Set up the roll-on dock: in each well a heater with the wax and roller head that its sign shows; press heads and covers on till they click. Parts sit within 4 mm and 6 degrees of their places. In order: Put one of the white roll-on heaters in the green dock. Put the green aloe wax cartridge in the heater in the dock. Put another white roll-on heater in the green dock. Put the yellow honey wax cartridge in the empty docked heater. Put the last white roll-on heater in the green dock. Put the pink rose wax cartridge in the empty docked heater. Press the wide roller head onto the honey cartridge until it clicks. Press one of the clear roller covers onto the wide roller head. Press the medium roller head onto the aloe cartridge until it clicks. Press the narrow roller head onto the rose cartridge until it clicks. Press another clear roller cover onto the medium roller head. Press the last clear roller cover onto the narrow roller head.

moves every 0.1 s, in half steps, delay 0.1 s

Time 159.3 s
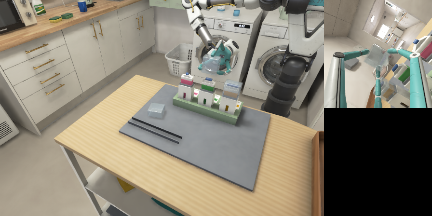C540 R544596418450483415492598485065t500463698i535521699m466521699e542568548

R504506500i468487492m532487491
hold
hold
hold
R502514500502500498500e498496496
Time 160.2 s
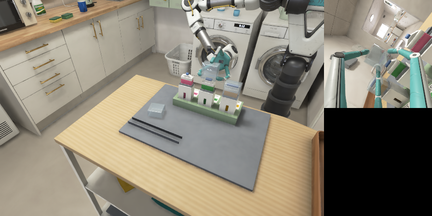C540 R544603418450485415493599486065t500464698i535521699m466521699e541571545

R504544502
R504534502504500498500t500516498i468488492m533488491
R504524500
R502512500
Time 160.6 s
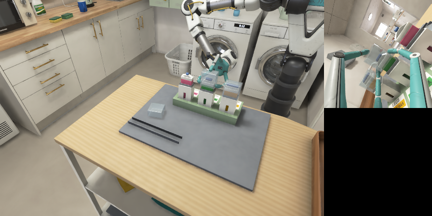C540 R544611418450487414494599488065t500464699i535522699m466521699e541574544

hold
hold
hold
R500498498504498496500
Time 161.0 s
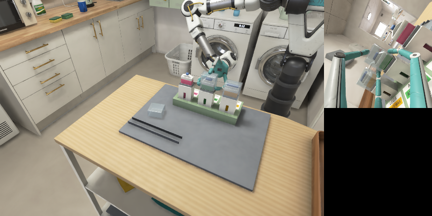C540 R544612418450487414494599489065t500464699i535522699m466522699e541574543

R498498498505498491500
R498498498505498491500
R500500500503500494500
R506502499t500514497i467488491m532487491
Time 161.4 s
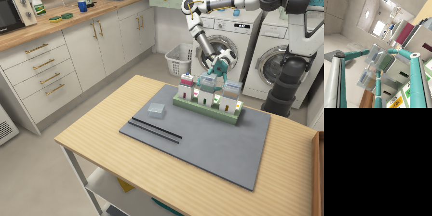C540 R543613417450492414499600491065t500464699i535522699m466522699e541572545

R510500501
R510500503498500502500
R508502503497500506500
R508504503495500511500
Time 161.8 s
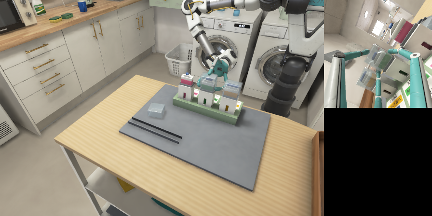C540 R544613418450492414499600491065t500464699i535522699m466522699e541573545

R506506501493500511500i467488492m533487491
R504504502
R502504500
hold
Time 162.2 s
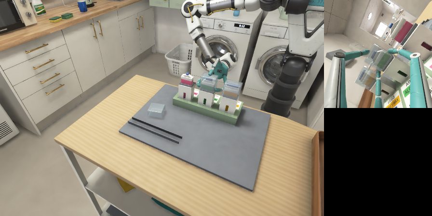C540 R544614418451486414494599488065t500464699i535522699m466522699e541575543

hold
hold
R502502500t500517496i459484487m540483487
R502506500t500526493i450478481m550477481
R502510500t500527493i448477480m551477480
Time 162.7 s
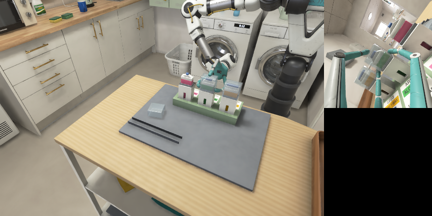C540 R544615418451486414494599488065t500465698i534522699m466522699e541576543

R502512502
R502516502m551477480
R502520502502500500500i448480481
R502522502t500528493
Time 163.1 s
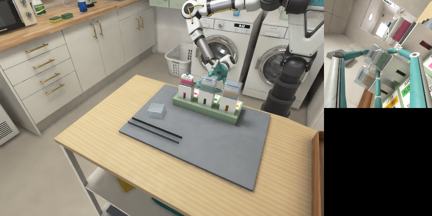C540 R544616417451485414493599487064t500462699i534519699m466518699e541577542

R502524502
R502526502
R504528502
Rt500538490i455478484m544478484
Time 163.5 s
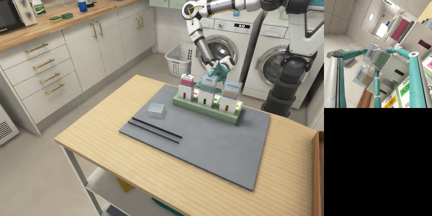C540 R544617417451484414492599486065t500457699i534515699m466514699e541578541

R504524502
hold
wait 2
R502522504
R502526502
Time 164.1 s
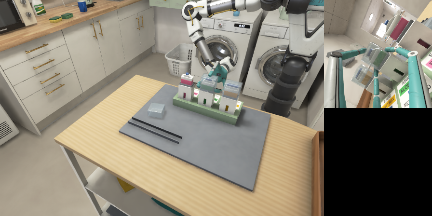C540 R544618417451484414492599486065t500455699i535511699m466511699e541579541

R502528502
R504530502
R504528504
hold
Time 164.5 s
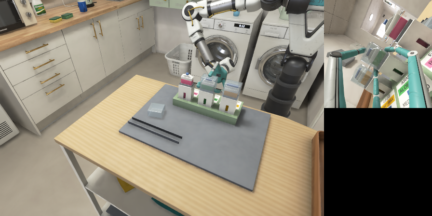C540 R544618417451484415492599486066t500453699i535510699m467510699e541579541

hold
R504514504t500534493i466487489m533487489
R504504504t500512499i488496498m512496498
R504496504t500499500i500501500m499500500
R504488504t500499500i501501500m499501500
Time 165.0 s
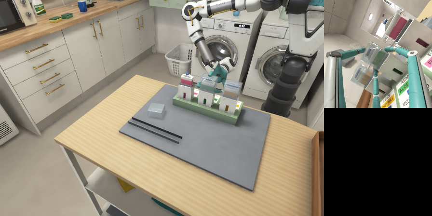C540 R544618417451485414493599487068t500452699i536509699m466509699e541579541

R504480504t500499500i501501500m499501500
R504474502t500498500i501501500m499501500
Rt500495500i505504500m496504500
Rt500497500i506510500m492511500
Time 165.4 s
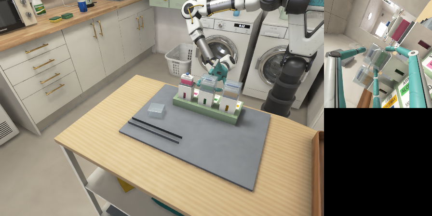C540 R544616418451486414493599488073t500449699i538511699m463511699e541577542

Rt500500501i504510500m494511500
Rt500503500i501508500m498508500
Rt500504500i500504500
Rt500504500m501502500
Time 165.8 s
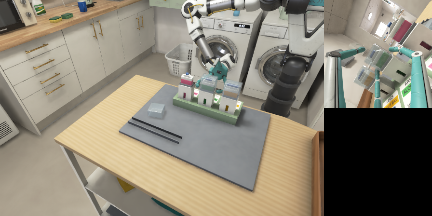C540 R544615418451486414493599488084t500450699i542522699m458523699e541576543

Ri500502500
hold
R509490511
R521478532
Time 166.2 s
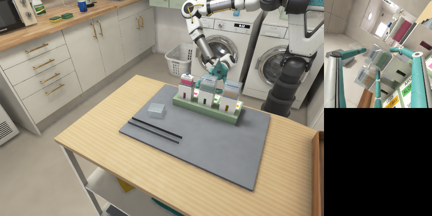C540 R544615418451486414493599488083t500452699i541524699m458524699e541576543

R531460557500500498500t500498500i501501500m499501500
R540442581498502496500
R516428585493510487500
R475422577485520471500
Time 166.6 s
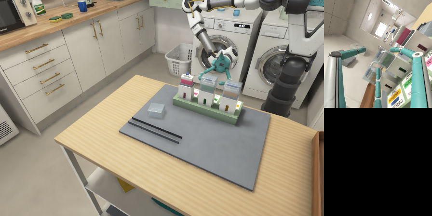C540 R548609427450487414495599488085t500451699i542525699m458525699e542570548

R426432549476528458500
R385452519469534449500
R359472495465540445500
R348486484461542445500
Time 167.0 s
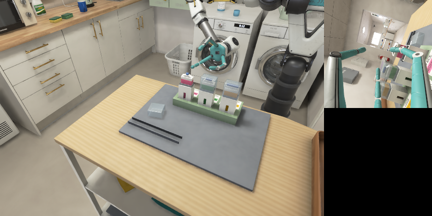C540 R535599436435491425516595474085t500450699i542525699m458525699e544558554

R346494484457544444500
R344500490451548444500
R349502496446550443500
R355506499445550445500
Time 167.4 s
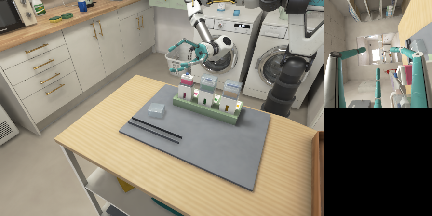C540 R507599435416498446534577445085t500450699i542525699m458525699e542561551

R366508504443550447500
R376512507441552449500e480518456
R386516511439552451500e482520453
R398518509439554453500e481520452
